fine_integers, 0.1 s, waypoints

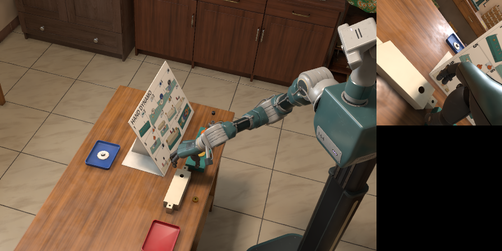R 453 -317 91, -6 -11 -99, 88 -47 0, 70, tips 15 4 124, 24 89 125, 6 89 125, -10 41 64, -22 40 58. Base. Camera 969 752 1481, -31 -64 -70, -92 38 6
45330,-31714,9105,26375,15797,-1705,7040,1450,374,12447,2373,8927,12540,624,8901,12537,-978,4105,6433,-2180,3961,5806,0,0,0

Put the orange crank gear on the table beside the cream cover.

40088,-36835,10078,25002,18318,-1122,7115,1459,302,12443,2370,8932,12537,620,8905,12537,-979,3999,6584,-2156,3956,5836,7,13,-1
